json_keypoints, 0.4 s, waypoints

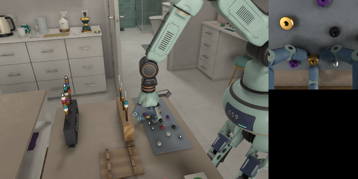R 419 -179 0, 0 0 -100, 73 68 0, 26, tips 0 -21 132, 18 10 132, -18 11 132. Base. Camera 816 456 562, -41 -78 -48, -88 48 -3
{"arm": {"points": [418.7, -179.2, 119.8, 402.2, -194.9, -0.2, 435.6, -163.5, -0.1], "thumb": [0.0, -20.9, 132.3], "index": [18.0, 10.4, 132.4], "middle": [-18.2, 10.9, 132.3]}, "base": [0.0, 0.0, 0.000]}

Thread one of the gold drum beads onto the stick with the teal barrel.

{"arm": {"points": [418.6, -179.2, 117.9, 405.7, -191.5, -2.1, 432.1, -166.7, -2.0], "thumb": [0.0, -15.7, 133.1], "index": [13.9, 8.3, 133.1], "middle": [-14.0, 7.8, 133.1]}}
